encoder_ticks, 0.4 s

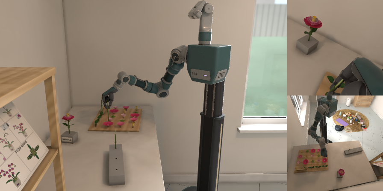R joints -12 33 33 113 27 -78 36, 414 -484 173, 15 14 -98, 68 -73 0, 0, tips 15 40 124, 16 55 125, 7 45 63, -10 42 56, -22 42 51. Torso joints 817. Base. Camera 1376 856 727, -67 -69 -28, -72 69 0
1909,2423,2428,3331,2355,1160,2453,0,15,40,124,16,55,125,7,45,63,-10,42,56,-22,42,51,817,0,0,2048

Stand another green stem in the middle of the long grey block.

2034,2387,2252,3345,2224,1098,2554,0,17,51,121,18,44,121,7,44,64,-11,42,56,-21,41,51,817,0,0,2048
